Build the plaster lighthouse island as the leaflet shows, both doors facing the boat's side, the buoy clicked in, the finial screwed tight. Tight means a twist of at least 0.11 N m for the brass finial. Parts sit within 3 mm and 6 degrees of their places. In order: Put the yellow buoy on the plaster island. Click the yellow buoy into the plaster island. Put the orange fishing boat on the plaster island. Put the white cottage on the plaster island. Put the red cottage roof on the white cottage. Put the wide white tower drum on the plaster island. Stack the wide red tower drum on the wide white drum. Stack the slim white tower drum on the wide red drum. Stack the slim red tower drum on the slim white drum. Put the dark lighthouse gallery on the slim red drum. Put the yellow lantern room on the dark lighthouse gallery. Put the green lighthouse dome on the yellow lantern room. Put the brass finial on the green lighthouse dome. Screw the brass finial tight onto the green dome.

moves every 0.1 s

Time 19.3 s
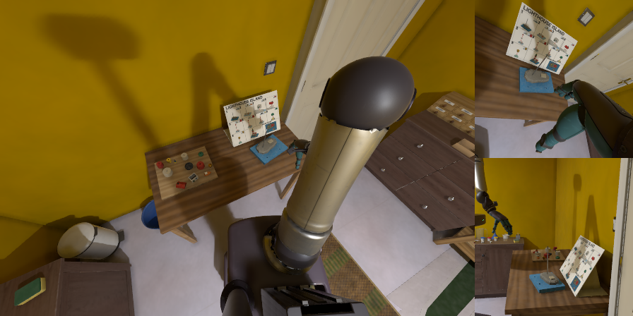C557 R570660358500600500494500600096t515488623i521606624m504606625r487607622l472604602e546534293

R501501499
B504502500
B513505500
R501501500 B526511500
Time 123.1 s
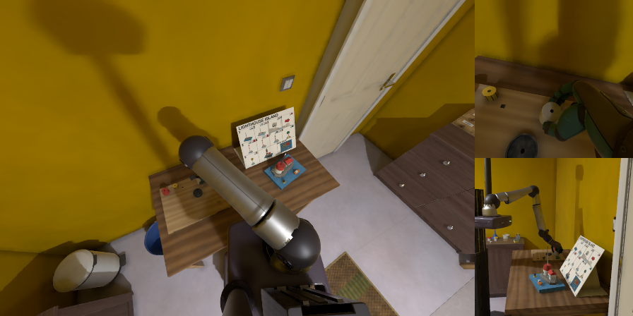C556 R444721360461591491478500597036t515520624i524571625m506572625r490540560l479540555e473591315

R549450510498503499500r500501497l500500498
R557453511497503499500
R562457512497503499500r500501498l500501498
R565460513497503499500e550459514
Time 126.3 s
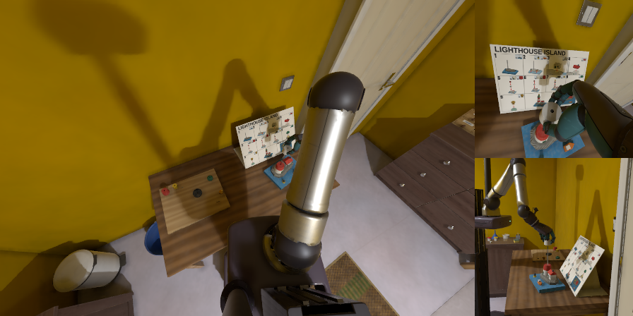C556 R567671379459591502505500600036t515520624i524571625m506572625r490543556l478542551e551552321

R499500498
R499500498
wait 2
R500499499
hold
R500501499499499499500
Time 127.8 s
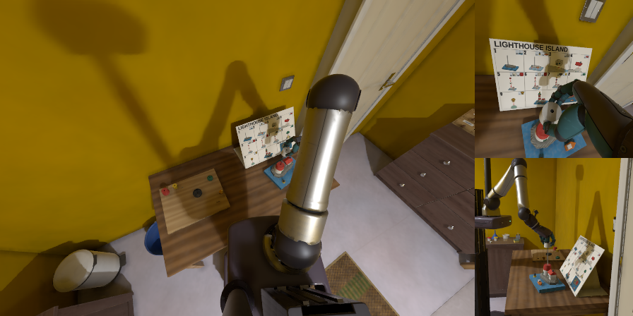C556 R566675379460592501504501600036t515520624i524571625m506572625r490543556l478542551e551555323

hold
hold
hold
R500512499
R500526499
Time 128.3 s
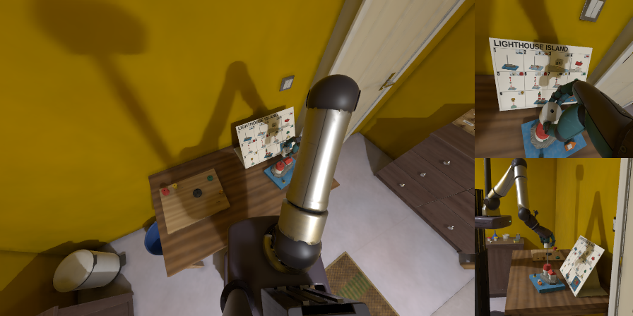C556 R566676379460592501504501600036t515520624i524571625m506572625r490543556l478542551e552555324

R500542499
R500551499
R500555498
R501555498
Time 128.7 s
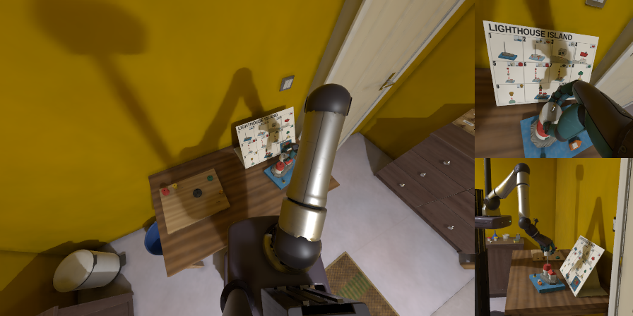C556 R566690379460591500504501600036t515520624i524571625m506572625r490543556l478542551e556566331

R500546498
R500535499
R500521499
hold
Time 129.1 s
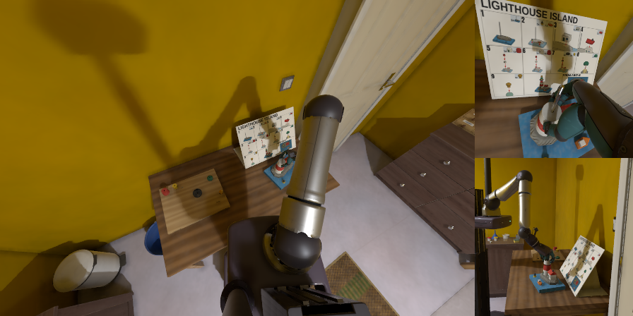C556 R566702379460591500503501600036t515520624i524571625m506572625r490543556l478542551e559576336

hold
hold
hold
Rt501509499i499495499m500495499
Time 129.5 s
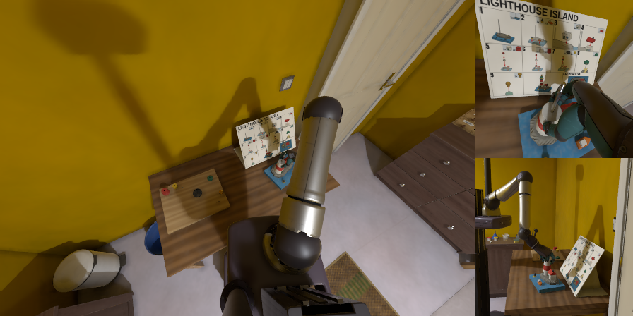C556 R566704379460592501504501600036t515520624i524571625m506572625r490543556l478542551e559577337

Rt499500500i500499500m500499500
Rt500498500i500502500m500502500
Rt500496500i500505500m500504500
Rt500494500i500509500m500508500r500499502l500499501
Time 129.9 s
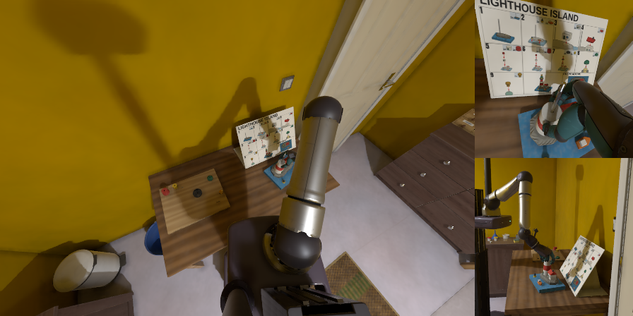C556 R566704379460592501504501600043t515517624i524575625m506575625r490543556l478542551e559577337

Rr500498506l501498505
Rt500498500i500504500r500499504l500499503
Rr500499503l501498505
Rr500499505l501499504
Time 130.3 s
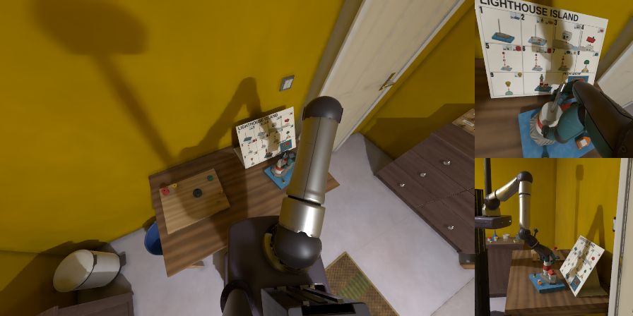C556 R566704379460592501504501600052t515513624i524580625m506581625r490540561l478540556e559577337

hold
Rr500501503
Rr500500502l500500501
R499492499r500500501
R499479499e491483494
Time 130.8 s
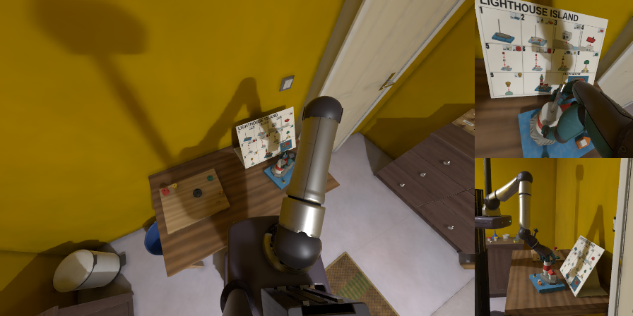C556 R566704379460592501504501600052t515513624i524580625m506581625r490540566l479539559e559577337

R496461498
R492445497
R483435495500499499500
R471434493500498499500
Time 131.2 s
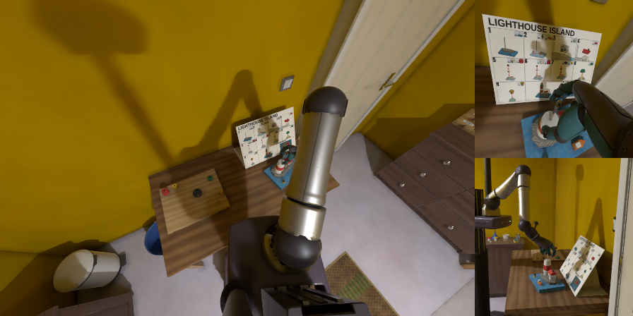C556 R564690379460592501504501600052t515513624i524580625m506581625r490540566l478539559e554565331

R457442490500496499500
R444456488500495499500
R434471486500495499500
R428484484501495499500
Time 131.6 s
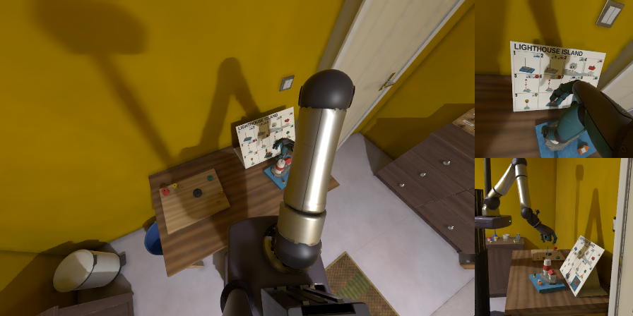C556 R549674376461592499500500600052t515513624i524580625m506581625r490540566l478539559e544550320

R425494483501495499500
R425501483500494499500e465491490
R425505483500494500500e463496494
R425509483500495500500
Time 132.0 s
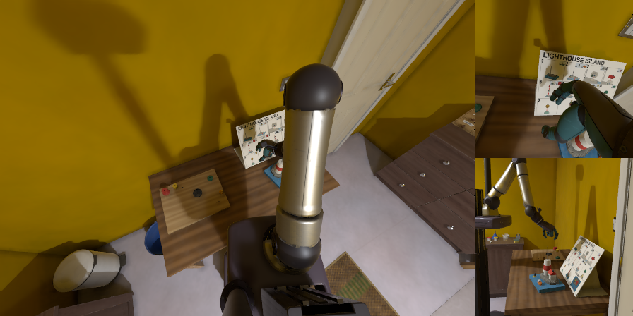C556 R526673371463593498494500600052t515513624i524580625m506581625r490540566l478539559e533546315

R425511482500495500500
R426512482500495500500
R426514482500495500500
R427515483501495500500
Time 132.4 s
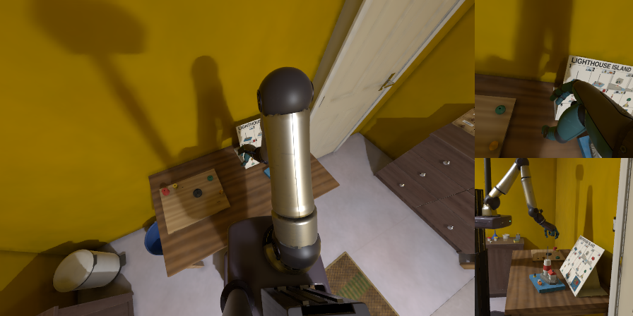C556 R505676366463593496489500599052t515513624i524580625m506581625r490540566l478539559e521547314

R427517483501495500500e447515495
R427518483501495500500e446517493
R427519483500495500500e446519490
R428520483500495500500e448520489
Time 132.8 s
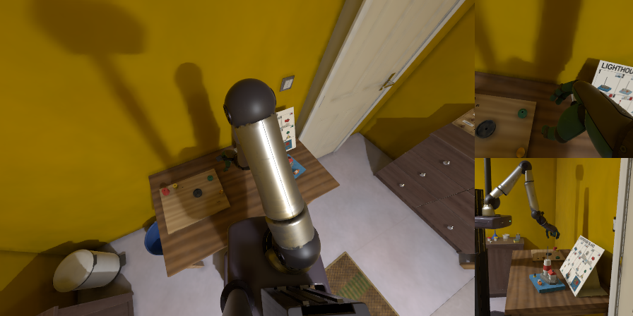C556 R482682361463593494484499599052t515513624i524580625m506581625r490540566l478539559e504552312

R428520484500495501500e449522487
R428521484500495501500
R429523484500495501500
R429525484500495501500
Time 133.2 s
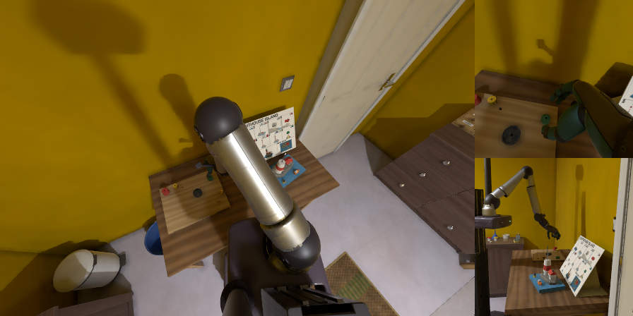C556 R456690355463593492477500597052t515513624i524580625m506581625r490540566l478539559e489559308

R430526484500495501500
R430527484500495501500
R430528484500495501500
R431529484500494501500e461539481
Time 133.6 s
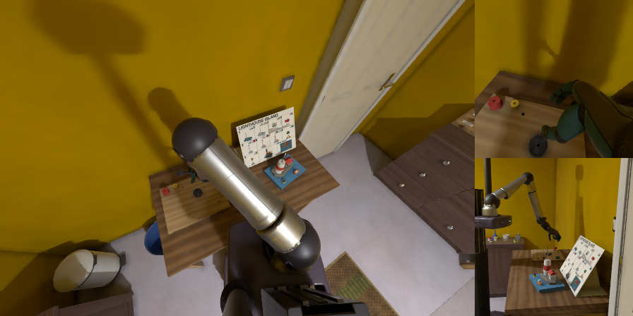C556 R434698351463592489472500596052t515513624i524580625m506581625r490540566l478539559e477569304

R432530484500494501500
R432532485500494501500
R433533485500495501500
R434534485500495501500
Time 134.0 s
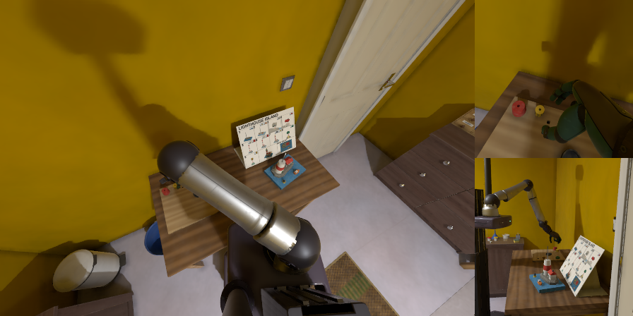C556 R413708346463592486466500594052t515513624i524580625m506581625r490540566l478539559e466582299

R439532486500495501500
R449528488500495501500
R463521491
R479512495500498501500
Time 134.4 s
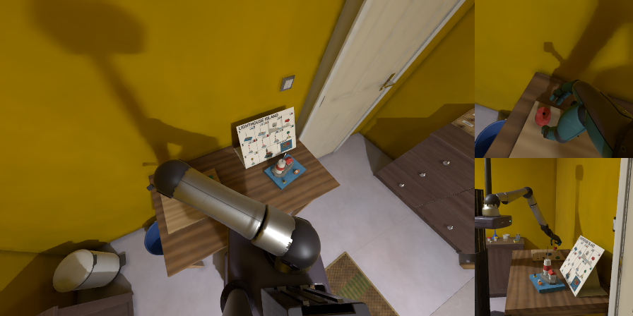C556 R395718342463592484461501592052t515513624i524580625m506581625r490540566l478539559e460596295

hold
hold
hold
R501499499
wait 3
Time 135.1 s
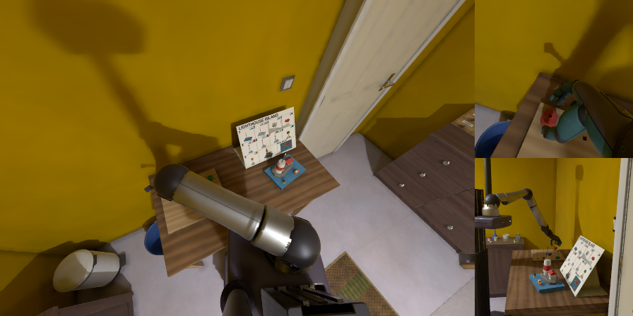C556 R393720342463591484460500592052t515513624i524580625m506581625r490540566l478539559e459598294

R503499499
hold
hold
hold
hold
